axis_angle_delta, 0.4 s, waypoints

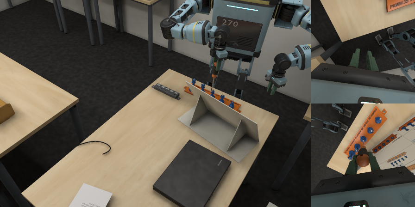R 385 -52 990, 1 1 -100, 80 61 1, 31. L 328 277 865, 0 0 -100, -71 -71 1, 21. Base. Camera 1688 98 1898, -67 -27 -69, -37 93 0

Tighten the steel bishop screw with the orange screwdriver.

right position: 0.2 0.2 0.6; rotation: -0.01 -0.01 1.00 38.5; gripper: 0.0
left position: 0.0 0.0 0.0
base: 0.0 0.0 0.0
